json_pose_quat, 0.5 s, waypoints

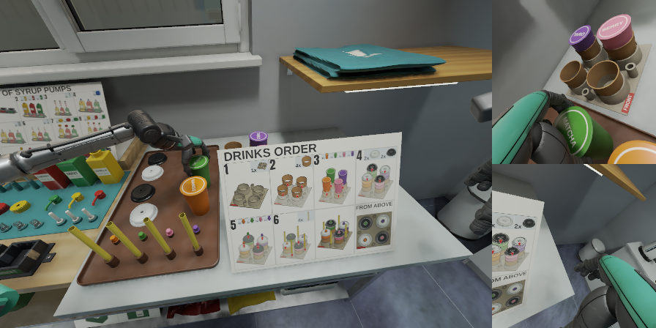R 426 -284 235, 0 0 -100, 89 -46 0, 96, tips 15 -12 123, 21 106 124, 4 106 125, -13 107 122, -28 104 102. L 540 314 105, 1 0 -100, -98 21 -1, 64, tips 15 -7 125, 24 -86 125, 7 -86 125, -9 -40 63, -21 -39 56. Base. Camera 152 25 483, 73 23 -64, 27 -96 -4
{"right": {"position": [0.426, -0.284, 0.235], "rotation": [0.001, 0.853, 0.521, -0.001], "gripper": 0.096, "thumb": [0.015, -0.012, 0.123], "index": [0.021, 0.106, 0.124], "middle": [0.004, 0.106, 0.125], "ring": [-0.013, 0.107, 0.122], "little": [-0.028, 0.104, 0.102]}, "left": {"position": [0.540, 0.314, 0.105], "rotation": [0.004, -0.628, 0.778, -0.001], "gripper": 0.064, "thumb": [0.015, -0.007, 0.125], "index": [0.024, -0.086, 0.125], "middle": [0.007, -0.086, 0.125], "ring": [-0.009, -0.040, 0.063], "little": [-0.021, -0.039, 0.056]}, "base": [0.000, 0.000, 0.000]}

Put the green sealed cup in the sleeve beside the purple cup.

{"left": {"position": [0.597, 0.292, 0.199], "rotation": [0.006, -0.628, 0.778, -0.002], "gripper": 0.049, "thumb": [0.015, -0.022, 0.123], "index": [0.023, -0.078, 0.125], "middle": [0.007, -0.078, 0.124], "ring": [-0.010, -0.040, 0.058], "little": [-0.021, -0.040, 0.053]}}
